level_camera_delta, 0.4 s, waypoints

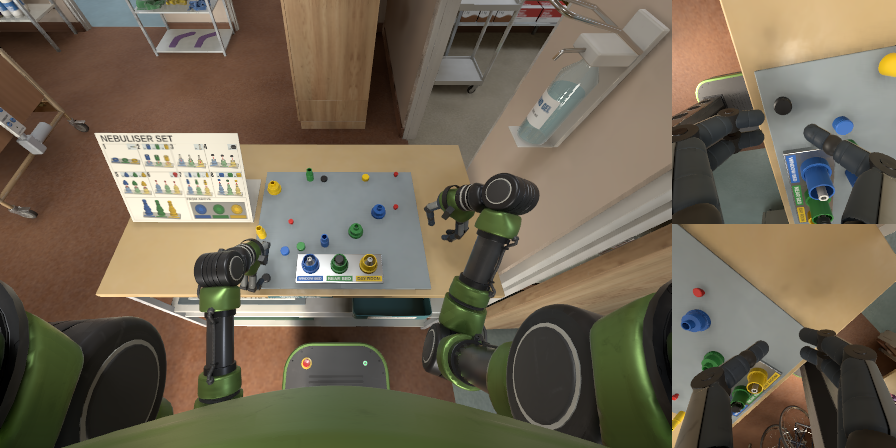R 287 644 357, 0 100 0, 70 0 -71, 34, tips 0 -26 145, 12 25 147, -12 25 146. L -216 742 264, 1 100 2, 26 -2 97, 38, tips 0 28 130, 12 -27 131, -12 -27 131. Base. Head 0 60. Camera 1632, 0 87 50, 100 0 0

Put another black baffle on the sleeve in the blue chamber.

R500500500500500500501t500499501i500500500m500500501 L501558501500500500501t500500500i500500500m500500500 B500500500 E500500
